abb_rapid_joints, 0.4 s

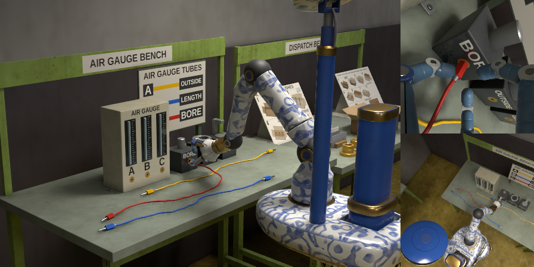R joints -7 37 -14 122 -5 -40 72, 661 -50 929, 88 -7 -47, 16 -89 43, 35, tips 0 -26 132, 19 12 131, -24 14 133. Torso joints 526. Base. Camera -986 1685 1671, 66 -71 -26, -73 -68 0
MoveAbsJ [-6.9,37.1,-13.5,122.1,-4.7,-40.4,71.6], vmax, fine, tool0;
g_MoveTo 35.3;
Set_thumb [0.0,-26.5,132.5];
Set_index [19.4,11.5,131.4];
Set_middle [-24.2,14.0,132.7];
Set_torso [526.3];
Set_base [0.0,0.0,0.0];

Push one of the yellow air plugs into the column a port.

MoveAbsJ [-2.3,30.1,-9.6,123.0,-23.3,-35.0,76.8], vmax, fine, tool0;
g_MoveTo 35.2;
Set_thumb [0.0,-25.6,132.0];
Set_index [21.9,12.5,131.9];
Set_middle [-22.4,13.0,132.3];
Set_base [0.2,0.0,0.0];
